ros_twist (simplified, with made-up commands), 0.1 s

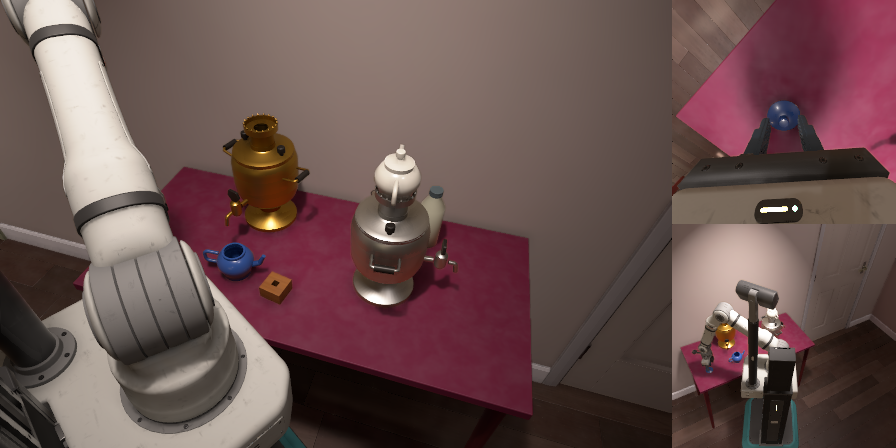R 186 484 43, 0 0 -100, 100 -10 0, 39. Base. Camera 8 -346 785, 50 53 -69, 73 -68 1

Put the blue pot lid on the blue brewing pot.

twist: {linear: {x: 0.001, y: 0.006, z: -0.012}, angular: {x: 0.00, y: 0.00, z: 0.00}}
gripper: {position: 0.008}
cmd_vel: {linear: {x: 0.000, y: 0.000}, angular: {z: 0.00}}
